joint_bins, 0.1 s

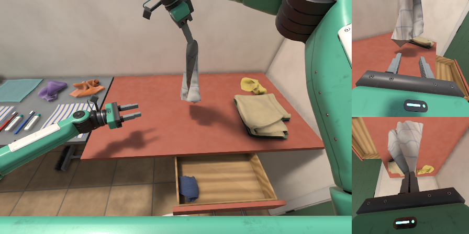R joints 119 0 -110 54 102 -108 -58, 701 -51 1244, 11 -45 -88, 97 24 0, 2. L joints 37 62 -55 111 153 -25 -91, 568 172 1002, 38 -92 -8, -92 -39 0, 46. Torso joints 655. Base. Head 0 48. Camera 135 2 1444, 67 0 -75, 0 -100 0

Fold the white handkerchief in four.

127 127 127 124 133 125 136 9 128 128 128 128 128 128 128 107 128 128 128 128 128 128
